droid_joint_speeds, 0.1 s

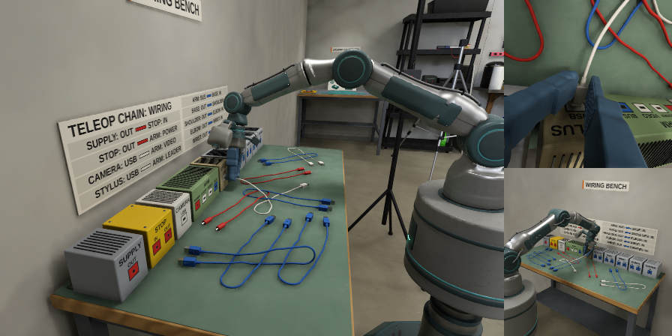R joints -9 59 55 20 69 -12, 730 192 867, -8 30 -95, -23 92 31, 14. Torso joints 117. Base. Camera 204 983 1239, 46 -82 -34, -87 -49 0

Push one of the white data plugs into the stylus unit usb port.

[-0.01, 0.10, -0.20, -0.01, 0.09, 0.05, 1.00, 0.000, 0.000, 0.000, 0.00]
